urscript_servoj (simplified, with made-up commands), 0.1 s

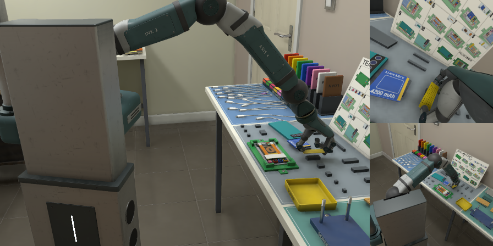R joints 73 61 79 10 13, 274 -626 24, 9 15 -98, 12 -98 -13, 36, tips 15 12 114, 15 81 116, 6 44 68. Torso joints 678. Base. Camera -832 -452 573, 90 20 -38, 21 -98 -3
servoj([1.2741, 1.0679, 1.3823, 0.1701, 0.2229])
rq_move(160)
set_thumb([0.015, 0.012, 0.114])
set_index([0.015, 0.081, 0.116])
set_middle([0.006, 0.044, 0.068])
set_torso([0.678])
set_base([0.000, 0.000, 0.0000])

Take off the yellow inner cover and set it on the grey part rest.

servoj([1.2751, 1.0898, 1.3748, 0.1513, 0.2212])
rq_move(167)
set_thumb([0.015, 0.015, 0.114])
set_index([0.015, 0.080, 0.116])
set_base([0.000, 0.000, -0.0004])
